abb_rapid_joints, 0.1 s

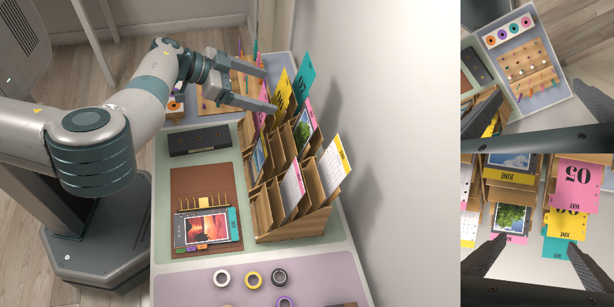R joints 94 13 -110 113 24 -74 103, 690 79 289, 82 26 -51, -30 95 0, 110. L joints 116 68 -95 111 -74 104 -135, 503 420 420, 0 0 -100, 0 100 0, 128. Torso joints 777. Camera 745 -536 909, -14 55 -82, 98 18 -5
T_ROB_R: MoveAbsJ [94.5,13.3,-109.9,112.9,24.0,-73.6,103.1], vmax, fine, tool0;
T_ROB_R: g_MoveTo 110.3;
T_ROB_L: MoveAbsJ [115.6,67.8,-95.2,110.9,-74.3,103.7,-135.4], vmax, fine, tool0;
T_ROB_L: g_MoveTo 128.0;
Set_torso [777.4];

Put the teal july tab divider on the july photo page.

T_ROB_R: MoveAbsJ [91.1,6.0,-110.4,103.7,11.2,-75.4,106.5], vmax, fine, tool0;
T_ROB_L: MoveAbsJ [115.5,67.9,-95.3,111.1,-74.4,103.5,-135.4], vmax, fine, tool0;
Set_torso [779.6];
